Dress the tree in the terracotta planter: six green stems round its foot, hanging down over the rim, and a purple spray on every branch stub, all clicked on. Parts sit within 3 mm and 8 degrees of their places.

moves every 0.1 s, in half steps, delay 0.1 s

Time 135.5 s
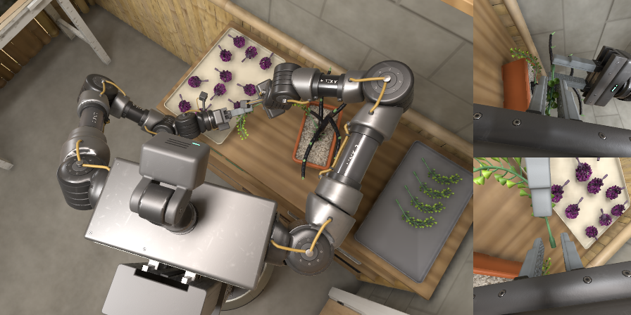C574 R513761374485592535458462582027e576668336 L503760369596503528513408464016e383735372

R517450473496486495500e518452475 L502500499504502502500
R527458467494474492500e527456470 L505500496511508504500
R537470464491466489500 L515504496519514507500
R547478463490462488500 L530510496525518511500
R555478459490460488509 L542512494529520512500
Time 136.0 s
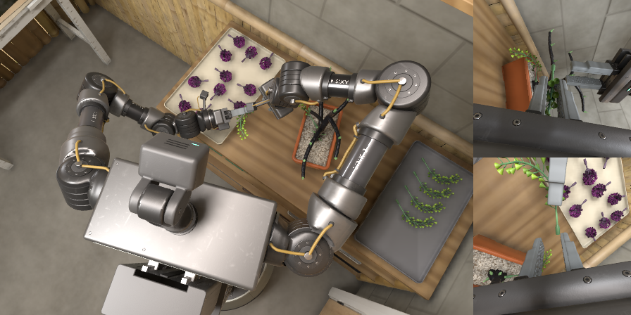C574 R517752368485594530445467577027e580660330 L504760369597503524514410458016e384733373

R561472457488462489500 L550514492532522513500
R568466451487462487500 L554516489534524513500
R575462450488462486500 L552516488533524514500e557466525
R581458448488460486500 L548516489533524514500e556462523
R587454445490460488500 L543514492533524514500e554460520
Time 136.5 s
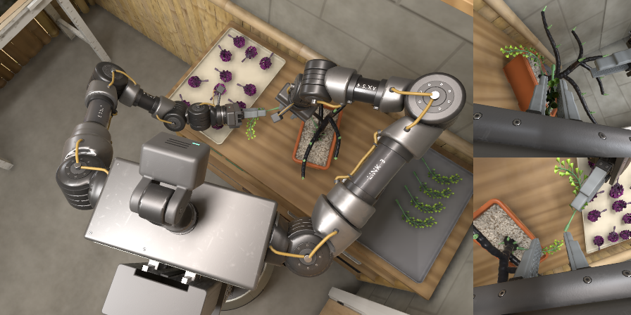C574 R532745358487598516421480557036e591653319 L516764367599509508512426434016e395727378

R589450444490462488500 L539514491532524513500e551462517
R590448446491462486500 L534514490532524513500
R587446448491462486500e529464426 L531514490532524513500
R581446453493460488500e523464428 L526510494534524513500e535468510
R568456459494462490500 L522510495534522513500e529472507
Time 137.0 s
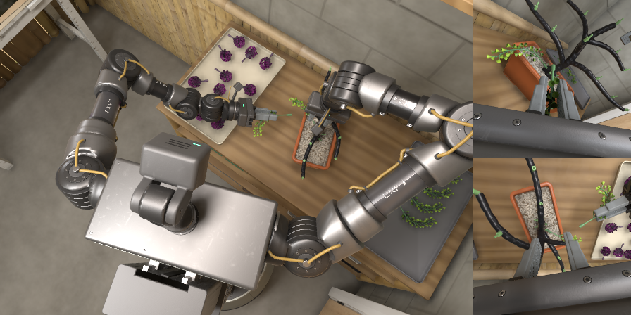C574 R554733345494600506405492530036e601645301 L525767364598520492503447415016e407718382

R556466467495462491500 L519510495532522513500e532468507
R540480477496466493500 L519510497532524513500e538458508
R527496485495472494500 L517510496533524514500e542458507
R515506493496480495500 L516510497533524514500e532466504
L515508496532524513500e531468503
